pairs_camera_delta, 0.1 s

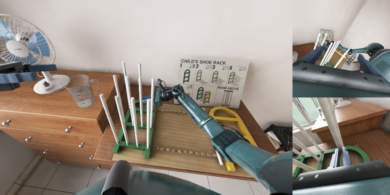R -24 18 677, -90 21 38, 15 -67 73, 10. L -301 -75 338, 97 -11 23, 25 41 -88, 110. Base. Camera 581, 0 -74 -67

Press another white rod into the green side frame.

R: position x=-1 y=-5 z=-3 rotation rx=-0.3 ry=-0.1 rz=+0.2 grip=-10 | L: position x=+0 y=+0 z=-1 | base forward=+0 left=+0 turn_left=+0.0
